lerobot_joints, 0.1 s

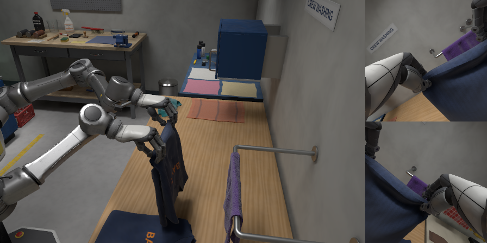R joints 86 36 -56 78 32 -71 60, 878 -100 1192, 47 -1 -88, 88 -1 47, 5, tips 16 37 135, 27 57 135, 8 59 137, -11 53 130. L joints 102 44 -87 80 47 -55 77, 881 93 1192, 47 -1 -88, -88 1 -47, 3, tips 17 -44 134, 20 -64 136, 6 -62 135, -11 -57 132. Torso joints 652. Base. Camera 1047 -810 1749, -11 85 -51, 99 13 1
{"right_j1.pos": 85.7, "right_j2.pos": 36.4, "right_j3.pos": -55.8, "right_j4.pos": 77.8, "right_j5.pos": 32.5, "right_j6.pos": -70.5, "right_j7.pos": 60.4, "right_grip.pos": 5, "right_thumb_x.pos": 16.2, "right_thumb_y.pos": 37.0, "right_thumb_z.pos": 135.3, "right_index_x.pos": 26.9, "right_index_y.pos": 57.4, "right_index_z.pos": 134.6, "right_middle_x.pos": 7.7, "right_middle_y.pos": 58.8, "right_middle_z.pos": 136.5, "right_ring_x.pos": -11.4, "right_ring_y.pos": 53.5, "right_ring_z.pos": 130.5, "left_j1.pos": 102.0, "left_j2.pos": 44.3, "left_j3.pos": -87.4, "left_j4.pos": 79.6, "left_j5.pos": 46.8, "left_j6.pos": -54.8, "left_j7.pos": 77.0, "left_grip.pos": 3, "left_thumb_x.pos": 17.4, "left_thumb_y.pos": -43.6, "left_thumb_z.pos": 133.9, "left_index_x.pos": 19.7, "left_index_y.pos": -63.6, "left_index_z.pos": 136.3, "left_middle_x.pos": 6.4, "left_middle_y.pos": -61.7, "left_middle_z.pos": 135.4, "left_ring_x.pos": -11.3, "left_ring_y.pos": -57.4, "left_ring_z.pos": 131.7, "t1.pos": 652.3, "forward.pos": 0.0, "left.pos": 0.0, "turn_left.pos": 0.0}

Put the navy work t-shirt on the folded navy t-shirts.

{"right_j1.pos": 85.8, "right_j2.pos": 36.4, "right_j3.pos": -55.8, "right_j4.pos": 77.9, "right_j5.pos": 32.5, "right_j6.pos": -70.7, "right_j7.pos": 60.3, "right_grip.pos": 0, "right_thumb_x.pos": 21.2, "right_thumb_y.pos": 76.2, "right_thumb_z.pos": 117.3, "right_index_x.pos": 22.0, "right_index_y.pos": 42.0, "right_index_z.pos": 126.9, "right_middle_x.pos": 6.2, "right_middle_y.pos": 45.2, "right_middle_z.pos": 130.3, "right_ring_x.pos": -11.3, "right_ring_y.pos": 51.0, "right_ring_z.pos": 129.4, "left_j1.pos": 102.0, "left_j2.pos": 44.5, "left_j3.pos": -87.4, "left_j4.pos": 79.8, "left_j5.pos": 46.9, "left_j6.pos": -54.8, "left_j7.pos": 77.1, "left_grip.pos": 0, "left_thumb_x.pos": 21.4, "left_thumb_y.pos": -75.7, "left_thumb_z.pos": 117.8, "left_index_x.pos": 21.1, "left_index_y.pos": -40.6, "left_index_z.pos": 126.8, "left_middle_x.pos": 5.8, "left_middle_y.pos": -51.9, "left_middle_z.pos": 131.0, "left_ring_x.pos": -11.2, "left_ring_y.pos": -55.8, "left_ring_z.pos": 131.1, "t1.pos": 652.3, "forward.pos": 21.2, "left.pos": -50.7, "turn_left.pos": 0.1}
